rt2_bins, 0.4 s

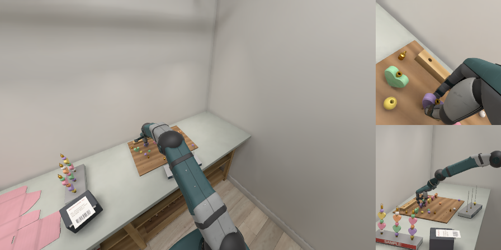R 794 121 51, 0 0 -100, 99 14 0, 3, tips 15 33 124, 16 57 126, 6 44 67. Base. Camera 20 135 717, 74 -35 -57, -43 -90 0

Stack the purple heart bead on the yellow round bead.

0 103 103 162 128 128 120 255 128 128 128 128 128 128 128 128 128 128 128 128
